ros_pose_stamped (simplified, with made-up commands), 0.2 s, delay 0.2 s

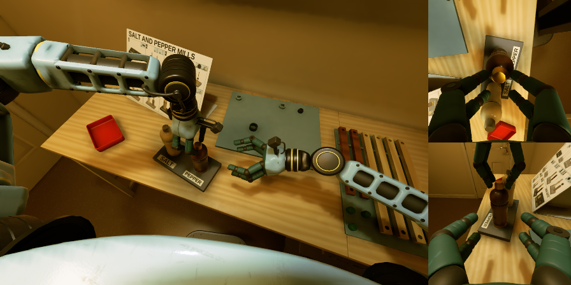R 360 -29 158, 12 92 -38, 99 -13 0, 66, tips 19 -41 131, 19 41 131, -19 41 131, -19 -41 131. L 379 108 182, 0 0 -100, -96 27 0, 31, tips 19 24 131, 19 -24 131, -19 -23 131, -19 23 131. Base. Camera 122 9 607, 53 7 -84, 13 -99 0
right_pose: {position: {x: 0.3598, y: -0.0287, z: 0.1580}, orientation: {x: -0.624, y: -0.546, z: -0.419, w: 0.370}}
right_gripper: {position: 0.0658}
right_thumb: {thumb_x: 0.0186, thumb_y: -0.0411, thumb_z: 0.1309}
right_index: {index_x: 0.0186, index_y: 0.0409, index_z: 0.1313}
right_middle: {middle_x: -0.0186, middle_y: 0.0409, middle_z: 0.1313}
right_ring: {ring_x: -0.0186, ring_y: -0.0410, ring_z: 0.1313}
left_pose: {position: {x: 0.3795, y: 0.1085, z: 0.1822}, orientation: {x: 0.604, y: -0.797, z: 0.002, w: 0.001}}
left_gripper: {position: 0.0312}
left_thumb: {thumb_x: 0.0188, thumb_y: 0.0238, thumb_z: 0.1311}
left_index: {index_x: 0.0186, index_y: -0.0236, index_z: 0.1313}
left_middle: {middle_x: -0.0186, middle_y: -0.0230, middle_z: 0.1305}
left_ring: {ring_x: -0.0186, ring_y: 0.0232, ring_z: 0.1311}
base: {forward: 0.0000, left: 0.0000, turn_left: 0.000}

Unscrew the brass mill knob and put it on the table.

right_pose: {position: {x: 0.3597, y: -0.0289, z: 0.1580}, orientation: {x: -0.624, y: -0.546, z: -0.419, w: 0.370}}
right_gripper: {position: 0.0659}
right_thumb: {thumb_x: 0.0186, thumb_y: -0.0414, thumb_z: 0.1308}
right_index: {index_x: 0.0186, index_y: 0.0406, index_z: 0.1313}
right_middle: {middle_x: -0.0186, middle_y: 0.0406, middle_z: 0.1313}
right_ring: {ring_x: -0.0186, ring_y: -0.0407, ring_z: 0.1313}
left_pose: {position: {x: 0.3872, y: 0.1034, z: 0.1818}, orientation: {x: 0.380, y: -0.925, z: 0.000, w: 0.002}}
left_gripper: {position: 0.0201}
left_thumb: {thumb_x: 0.0188, thumb_y: 0.0188, thumb_z: 0.1312}
left_index: {index_x: 0.0186, index_y: -0.0176, index_z: 0.1313}
left_middle: {middle_x: -0.0186, middle_y: -0.0190, middle_z: 0.1315}
left_ring: {ring_x: -0.0186, ring_y: 0.0182, ring_z: 0.1311}
base: {forward: -0.0001, left: 0.0002, turn_left: 0.000}
